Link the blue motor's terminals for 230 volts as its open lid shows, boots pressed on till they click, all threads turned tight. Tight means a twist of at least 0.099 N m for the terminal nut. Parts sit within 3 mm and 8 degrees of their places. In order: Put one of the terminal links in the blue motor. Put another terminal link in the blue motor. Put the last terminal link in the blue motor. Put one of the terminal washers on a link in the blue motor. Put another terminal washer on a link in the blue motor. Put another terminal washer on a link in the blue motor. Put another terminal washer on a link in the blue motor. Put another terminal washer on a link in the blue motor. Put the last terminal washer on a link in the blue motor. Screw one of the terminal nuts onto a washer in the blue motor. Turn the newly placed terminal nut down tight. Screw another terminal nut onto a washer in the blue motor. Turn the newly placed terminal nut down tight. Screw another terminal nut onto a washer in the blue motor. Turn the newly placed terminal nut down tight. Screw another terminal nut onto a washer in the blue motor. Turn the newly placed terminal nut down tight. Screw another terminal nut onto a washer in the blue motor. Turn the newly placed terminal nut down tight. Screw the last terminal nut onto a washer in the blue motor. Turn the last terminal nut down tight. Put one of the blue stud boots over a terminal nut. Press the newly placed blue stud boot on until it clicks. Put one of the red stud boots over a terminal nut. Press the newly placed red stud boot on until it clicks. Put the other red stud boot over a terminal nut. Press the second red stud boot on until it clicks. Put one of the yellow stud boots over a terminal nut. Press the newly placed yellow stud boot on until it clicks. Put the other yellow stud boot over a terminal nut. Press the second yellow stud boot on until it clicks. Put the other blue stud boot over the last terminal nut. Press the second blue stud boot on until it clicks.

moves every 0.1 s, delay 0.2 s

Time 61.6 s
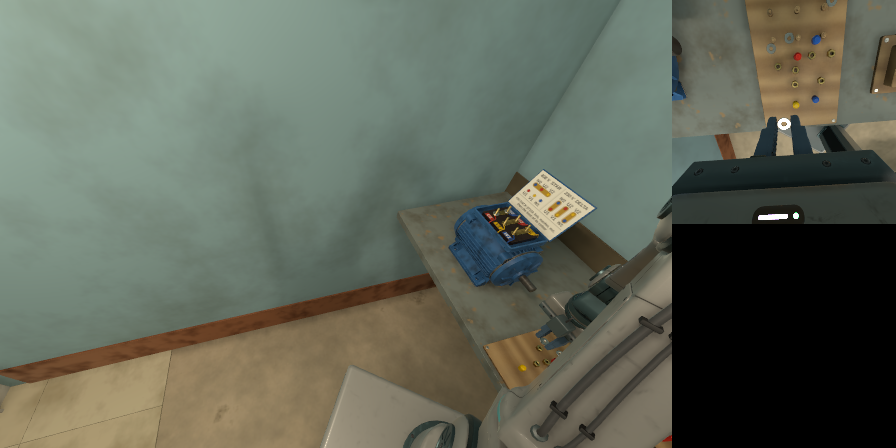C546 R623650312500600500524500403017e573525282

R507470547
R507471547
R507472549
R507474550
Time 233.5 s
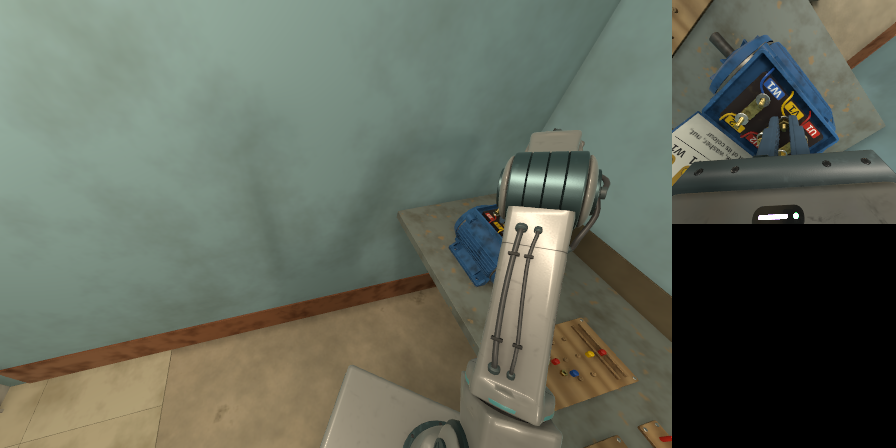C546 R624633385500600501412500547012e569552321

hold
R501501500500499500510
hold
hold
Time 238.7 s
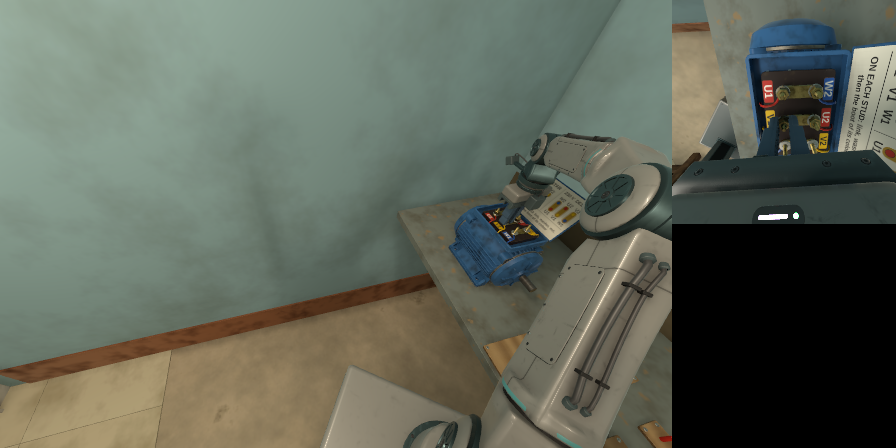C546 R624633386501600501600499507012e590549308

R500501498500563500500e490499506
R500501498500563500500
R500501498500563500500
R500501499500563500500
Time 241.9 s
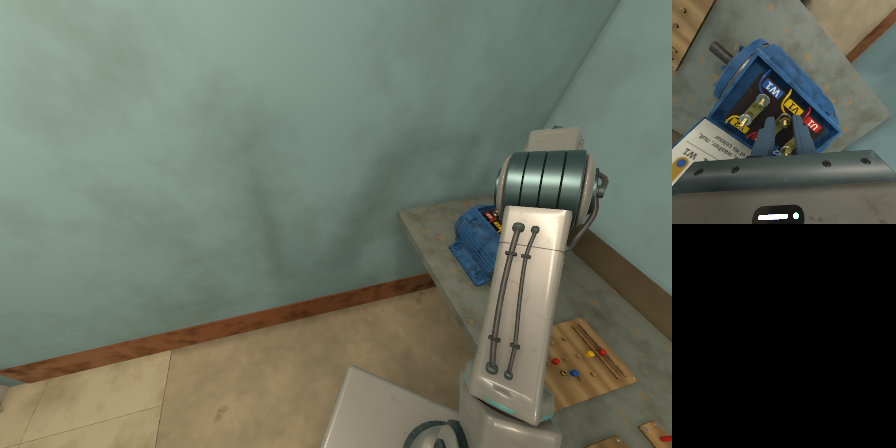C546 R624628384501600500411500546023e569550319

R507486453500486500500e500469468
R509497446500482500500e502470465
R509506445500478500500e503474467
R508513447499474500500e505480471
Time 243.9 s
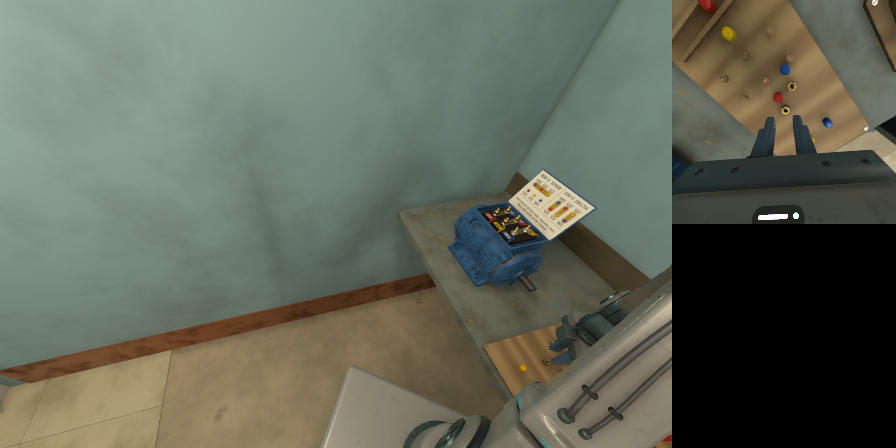C546 R637674305500600500468500405023e598539286

hold
hold
hold
R501504500
R501508500
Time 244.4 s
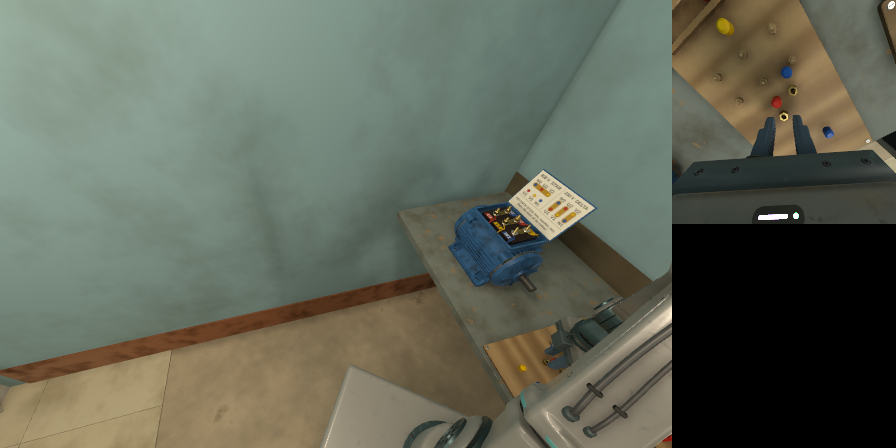C546 R637676305500600500471500404023e600540287

R500511500
R500511500500501499500
R500509499
R500506499
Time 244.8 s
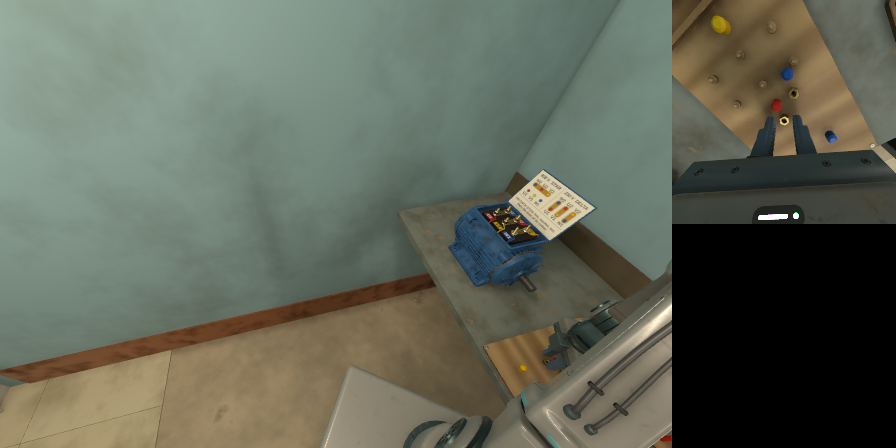C546 R638680305500600500471500404023e602543288

R500503500
hold
hold
R500500500500501500478
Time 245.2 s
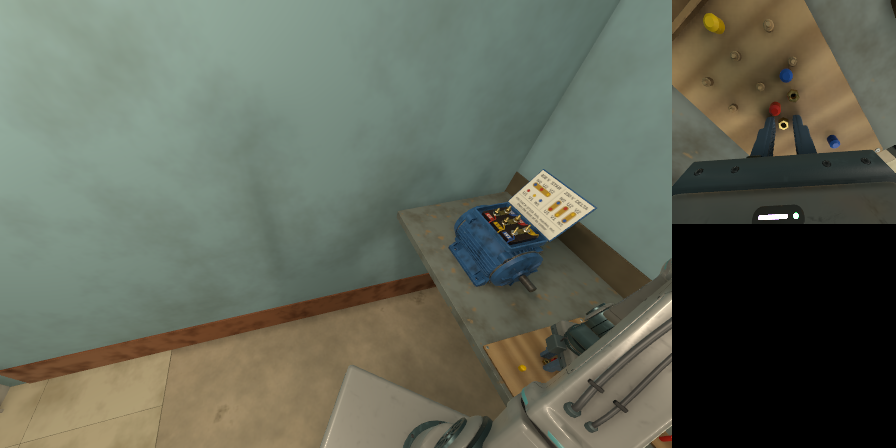C546 R638682304501600500470500405023e603544289

hold
hold
hold
hold
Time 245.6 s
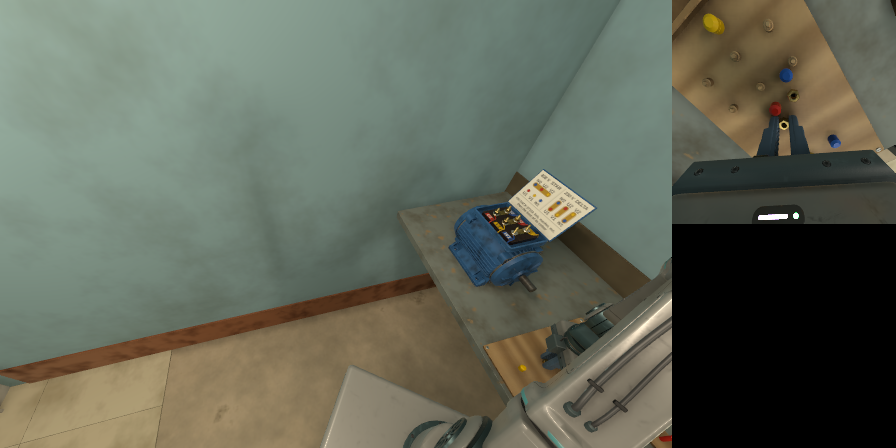C546 R638682304501600500469500405012e603544289

hold
R500495500
R500489501
R500482503
R500476505500497500500
R500469510500483500500
R500464515500468500500
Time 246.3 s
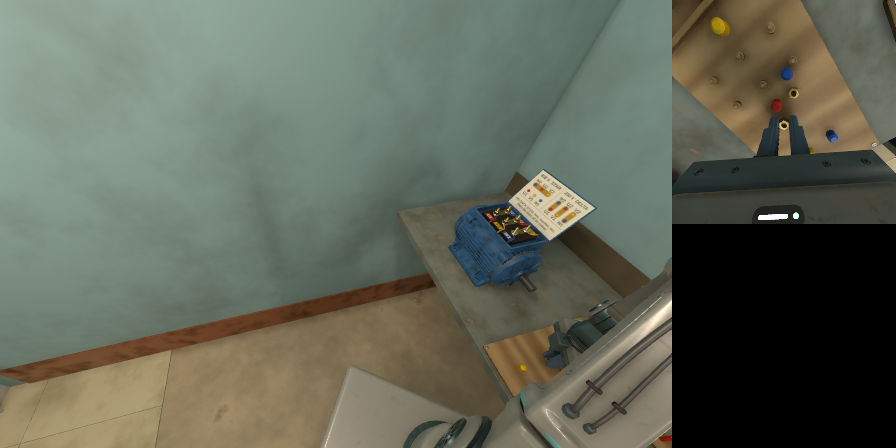C546 R638677305501600500470500405012e599540287

R500463519500458500500
R500463522500454501500
R500464524500451501500
R499465526500448500500
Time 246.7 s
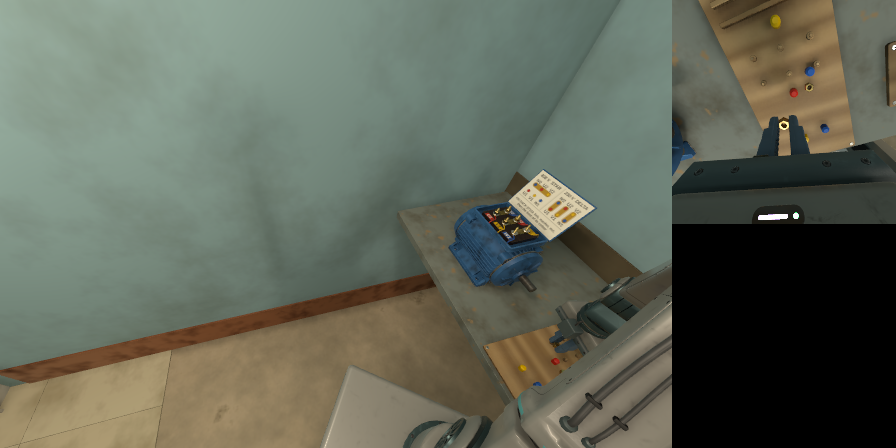C546 R638662312501600500516500401012e592533281

R499467528500445500500
R500468530500444500500
R500469531500442500500e504499492
R500470532500441500500
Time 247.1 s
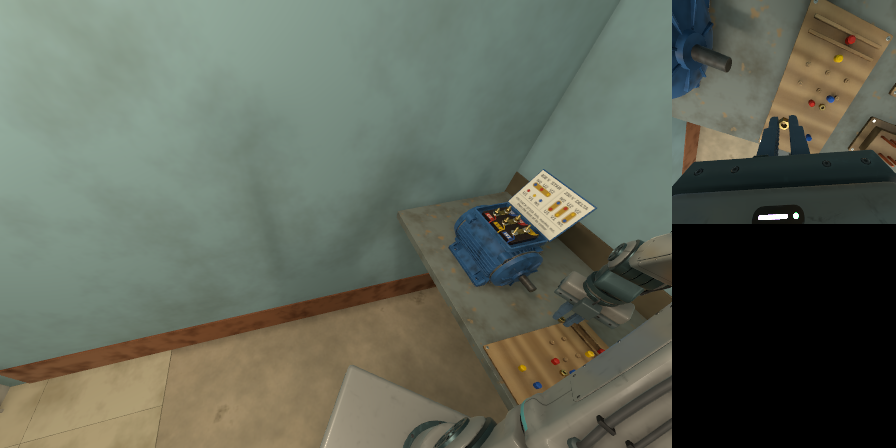C546 R637648323501600500579500439012e590530277

R500472533500440500500
R500474535500440500500
R499475536500439500500
R499476537500439500500
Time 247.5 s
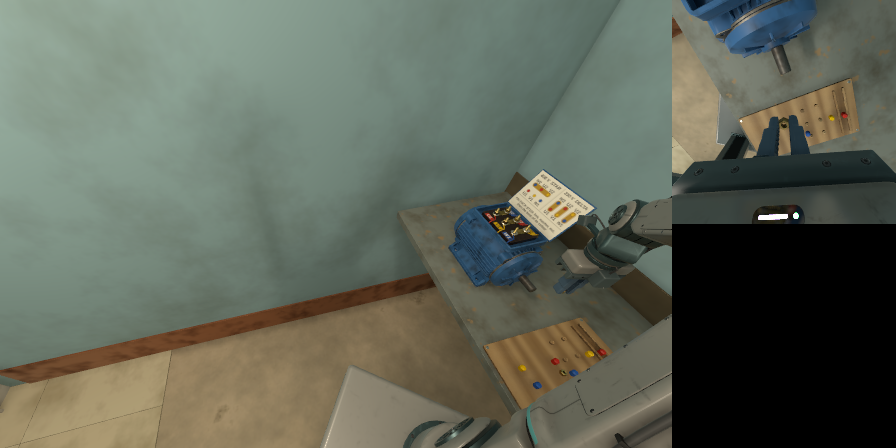C546 R637635336501600500598499518012e593531276

R499479538500440500500
R500482540500440500500
R500486541500441500500
R500490542501442500500
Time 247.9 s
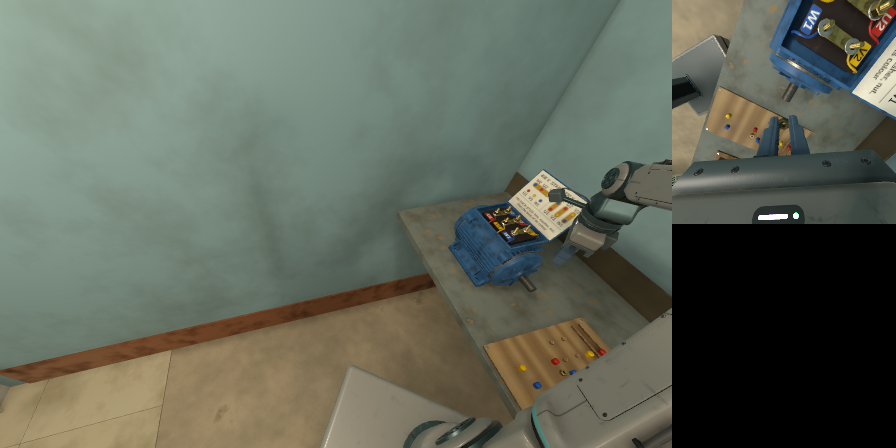C546 R637626351501600500550500586012e599537280

R499496540500445500500
R499501537500447500500
R499505531500449500500
R500508524501451500500e515525514
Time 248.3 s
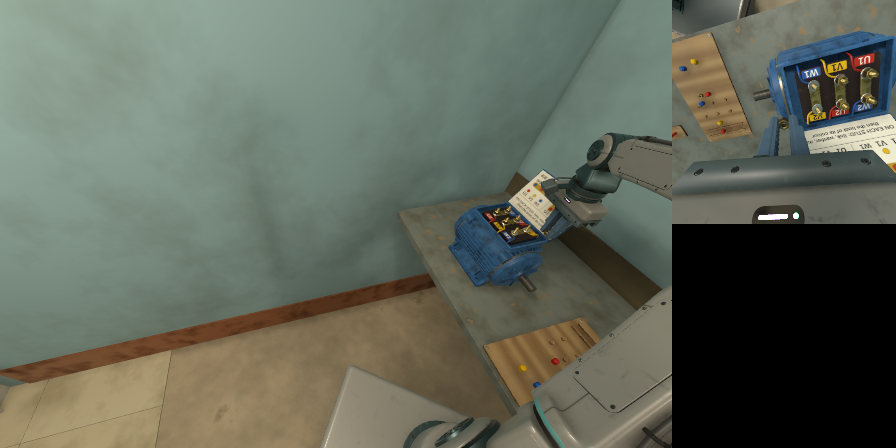C546 R636622368501600500472501596012e606547289

R500508516501454500500
R501506510500460500500
R500503506500475500500
R499501502
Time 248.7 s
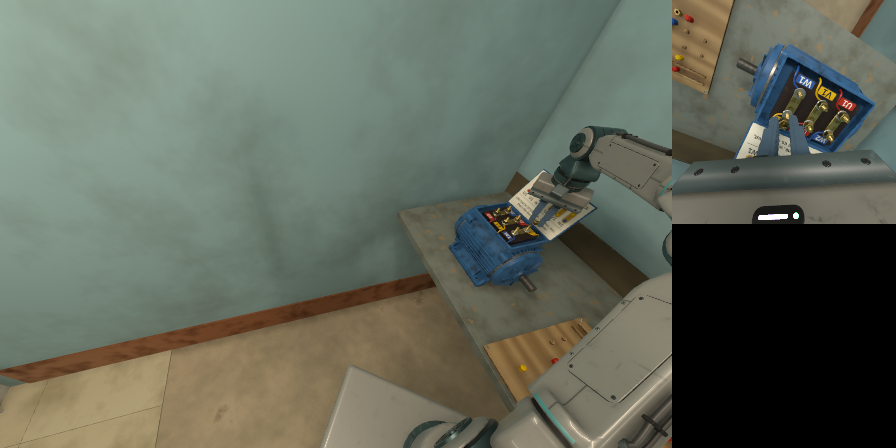C546 R636625377501600500418500557012e611555293

hold
hold
hold
R501501500
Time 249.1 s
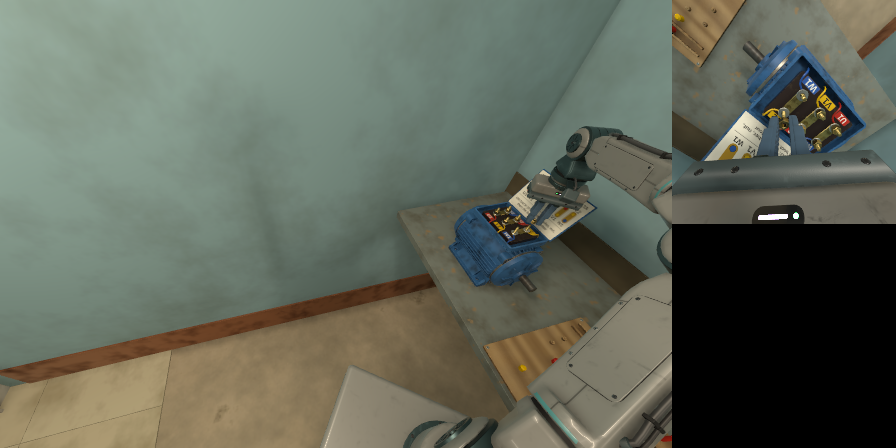C546 R636626378501600500411500545012e612556294

R501502500
R501504500
R500505500
R500505500
R500505500
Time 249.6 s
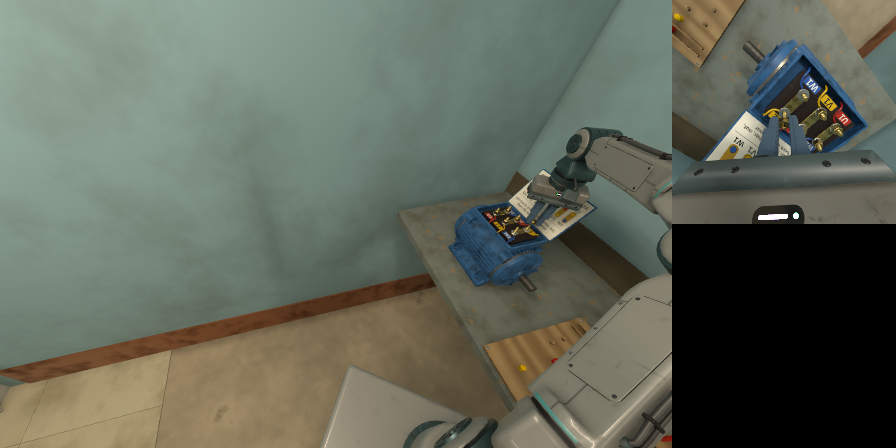C546 R637627378501600500411500545012e612557294

R500505500
R499505500
R500506500
R500505500
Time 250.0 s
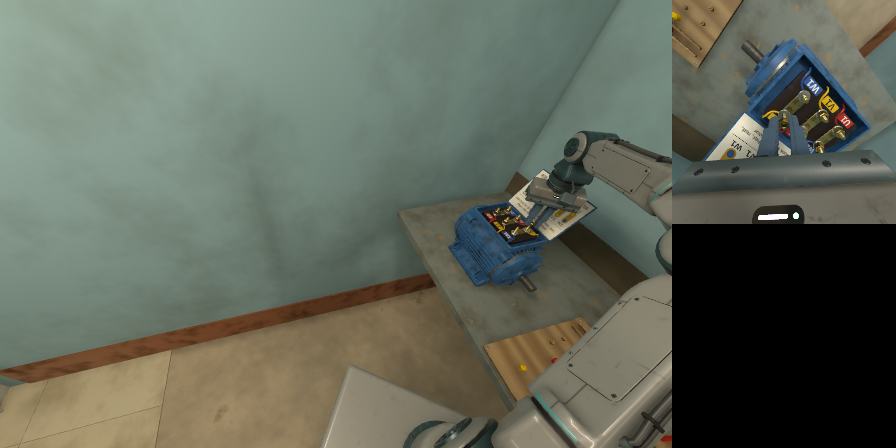C546 R637629378501600500411500545012e613557294

R500505500
R500505500
R500505500
R500504500
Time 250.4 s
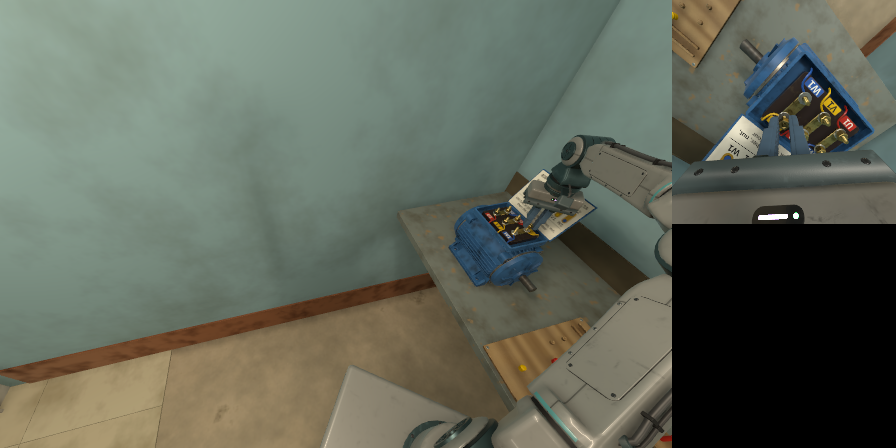C546 R637631378501600500411500545012e613558294

hold
hold
R500500499500523500500
R500500499500547500500
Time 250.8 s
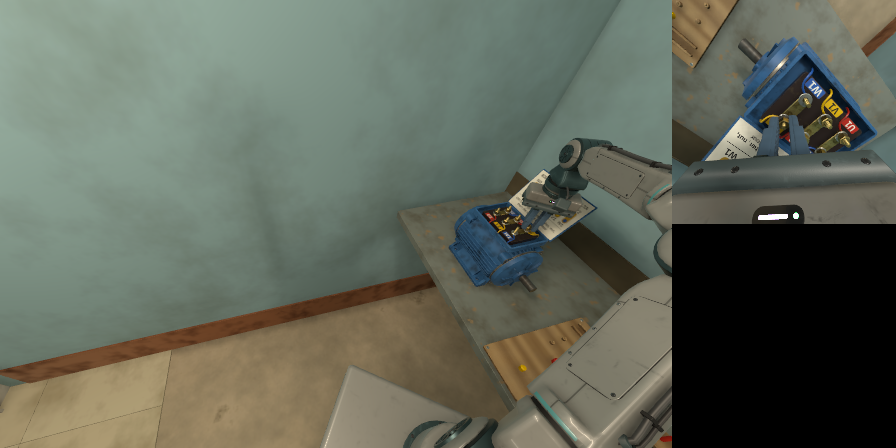C546 R636632378501600500411500545012e613558294

R500500499500559500500
R500500499500561500500
R500500499500561500500
R501500499500561500500e490493505
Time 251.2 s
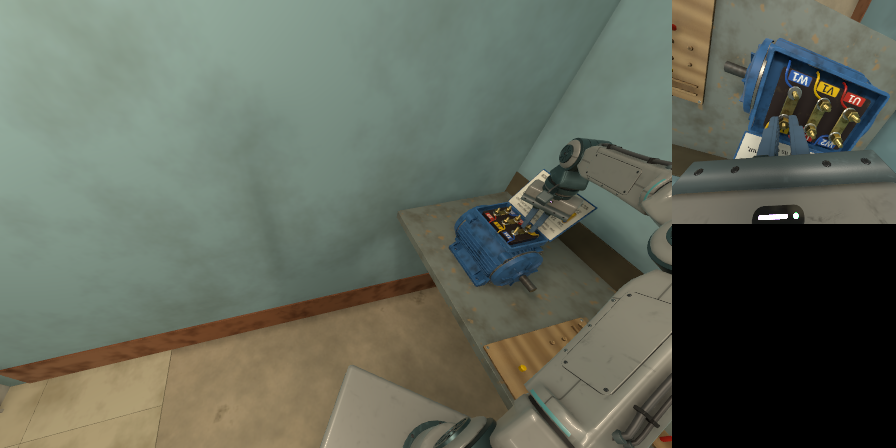C546 R636632378500600501454500589012e609555296

R501500499500561500500
R501501499500561500500
R501501499500560500500
R501501499499560500500
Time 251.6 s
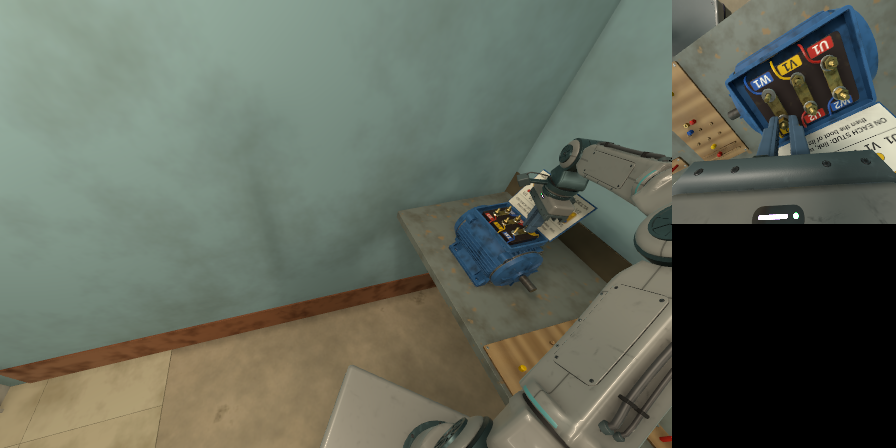C546 R637632378501600501547499588012e604552299

R500501499499561500500
R500501499500561500500
R500501499500560500500
R501501498500560500500
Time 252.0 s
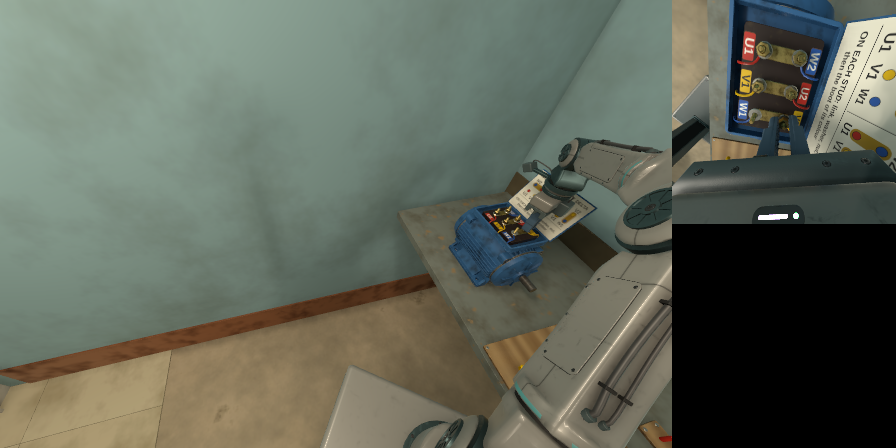C546 R636632378501600501595499532012e599550302

R501501498500560500500e491498506
R501501498500561500500
R500501498500561500500
R500501498500560500500
